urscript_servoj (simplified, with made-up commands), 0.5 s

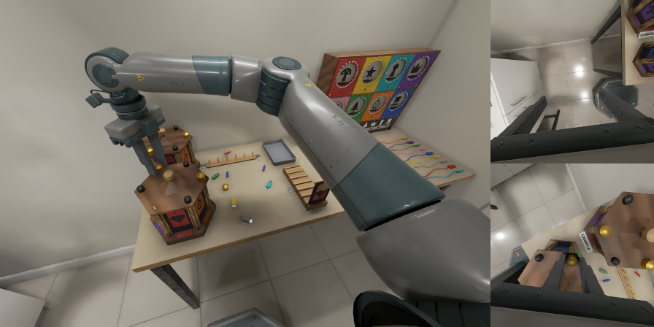R joints 101 0 -86 81 -79 95 -154, 569 126 174, 0 0 -100, 83 -55 0, 34. L joints -7 118 19 101 119 -94 19, 458 536 295, 0 0 -100, 0 -100 0, 128. Torso joints 596. Base. Head -16 42. Camera 135 -20 528, 71 -21 -67, -27 -96 0
right: servoj([1.7710, -0.0042, -1.5067, 1.4181, -1.3823, 1.6572, -2.6873])
right: rq_move(188)
left: servoj([-0.1257, 2.0606, 0.3286, 1.7606, 2.0824, -1.6423, 0.3230])
left: rq_move(0)
set_torso([0.596])
set_base([0.000, 0.000, 0.0000])
set_head([-0.2786, 0.7326])

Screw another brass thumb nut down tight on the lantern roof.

right: servoj([1.7697, -0.0049, -1.5055, 1.4238, -1.3891, 1.6607, -2.7499])
right: rq_move(255)
set_base([0.000, 0.000, -0.0003])
